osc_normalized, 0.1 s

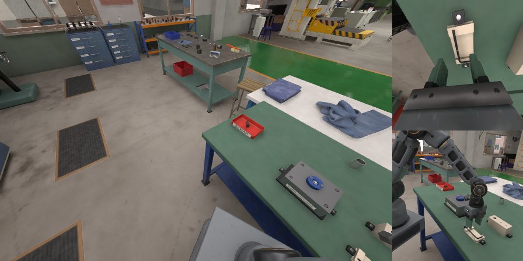R 248 -368 81, 1 1 -100, 89 -46 0, 48. Base. Camera 10 204 684, 60 32 -73, 47 -88 0

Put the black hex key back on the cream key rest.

[0.002, -0.004, 0.118, 0.000, 0.000, 0.000, -0.49, 0.000, 0.000, 0.000]
